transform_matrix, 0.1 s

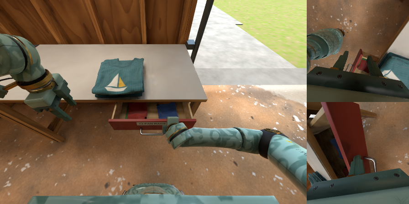R 428 -84 768, 58 1 -81, -81 0 -58, 0. L 390 303 972, 0 0 -100, 98 18 0, 56. Base. Head 0 52. Camera 169 0 1297, 62 0 -78, 0 -100 0
right matrix: 0.007 -0.813 0.582 0.428 -1.000 -0.001 0.010 -0.084 -0.008 -0.582 -0.813 0.768; gripper: 0.000
left matrix: -0.179 0.984 0.005 0.390 0.984 0.179 0.000 0.303 -0.001 0.005 -1.000 0.972; gripper: 0.056
base: 0.000 0.000 0.000
head: -0.001 0.900

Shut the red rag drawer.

right matrix: -0.003 -0.771 0.637 0.456 -1.000 0.005 0.002 -0.085 -0.004 -0.637 -0.771 0.765
left matrix: -0.179 0.984 0.003 0.391 0.984 0.179 -0.001 0.303 -0.001 0.003 -1.000 0.972
